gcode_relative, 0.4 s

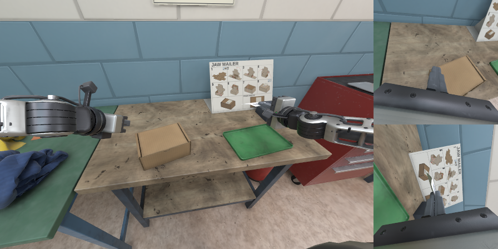R 505 -445 169, 97 -8 -24, 24 1 97, 0. L 504 109 173, 69 -32 -65, -43 -91 0, 0. Base. Head -13 39. Camera 123 -20 445, 75 -18 -63, -23 -97 0

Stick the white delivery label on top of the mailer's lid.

T1 G91 G1 X-13.7 Y91.2 Z-1.0 A-0.1 B0.0 C2.1 S0.0
